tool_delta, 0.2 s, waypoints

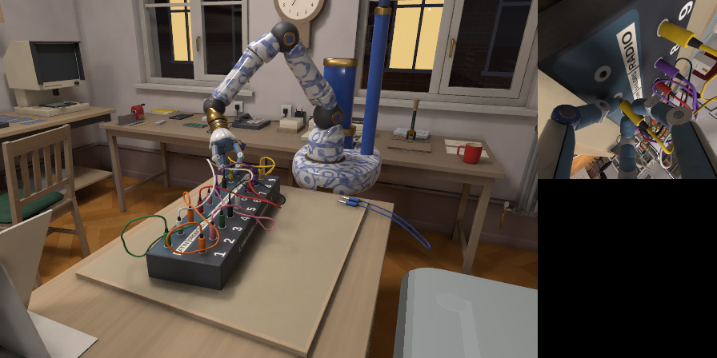R -116 376 1026, 26 66 -71, 25 -75 -61, 17, tips 0 -20 147, 13 7 146, -11 7 146. Base. Camera 478, 0 36 93, 100 -1 0

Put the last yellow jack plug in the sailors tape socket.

R500499501500500500516t500494500i509505499m491505499
